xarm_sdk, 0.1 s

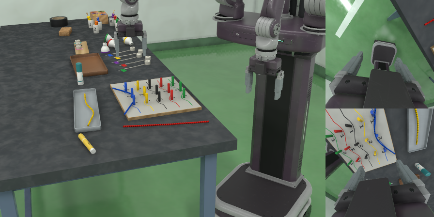R 433 -414 973, -3 -4 -100, 68 -74 1, 94. L 380 122 907, 0 0 -100, 0 -100 0, 94. Camera 1674 654 1470, -73 -54 -41, -59 81 -2
right.set_servo_cartesian([433.4, -414.4, 972.6, 179.3, 2.6, 42.4])
right.set_gripper_position(850)
left.set_servo_cartesian([380.3, 121.9, 906.9, -179.9, 0.1, 0.0])
left.set_gripper_position(850)

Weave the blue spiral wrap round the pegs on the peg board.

finish()
